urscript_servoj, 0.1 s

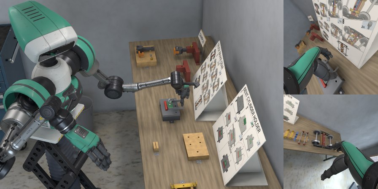R joints 52 79 -6 104 81 -101 15, 407 -436 487, 0 0 -100, 100 0 0, 96, tips 15 -12 123, 21 106 124, 4 106 125, -13 107 122, -28 104 102. L joints 22 22 6 84 -18 -99 73, 473 489 97, 1 0 -100, 0 -100 0, 55, tips 15 -12 124, 24 -82 125, 6 -83 125, -10 -40 66, -21 -39 60. Torso joints 386. Base. Camera 937 -1314 1425, -30 77 -57, 94 34 -4
servoj([0.9096, 1.3701, -0.1061, 1.8101, 1.4158, -1.7591, 0.2610]) # right
rq_move(0) # right
set_thumb([0.015, -0.012, 0.123]) # right
set_index([0.021, 0.106, 0.124]) # right
set_middle([0.004, 0.106, 0.125]) # right
set_ring([-0.013, 0.107, 0.122]) # right
set_little([-0.028, 0.104, 0.102]) # right
servoj([0.3850, 0.3779, 0.1005, 1.4699, -0.3182, -1.7298, 1.2803]) # left
rq_move(108) # left
set_thumb([0.015, -0.012, 0.124]) # left
set_index([0.024, -0.082, 0.125]) # left
set_middle([0.006, -0.083, 0.125]) # left
set_ring([-0.010, -0.040, 0.066]) # left
set_little([-0.021, -0.039, 0.060]) # left
set_torso([0.386])
set_base([0.000, 0.000, 0.0000])

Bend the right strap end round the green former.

servoj([0.9070, 1.3720, -0.1036, 1.8117, 1.4176, -1.7582, 0.2618]) # right
servoj([0.3020, 0.4161, 0.1447, 1.6379, -0.2577, -1.7647, 1.1668]) # left
rq_move(105) # left
set_thumb([0.015, -0.011, 0.124]) # left
set_ring([-0.010, -0.040, 0.067]) # left
set_base([0.000, 0.000, 0.0004])
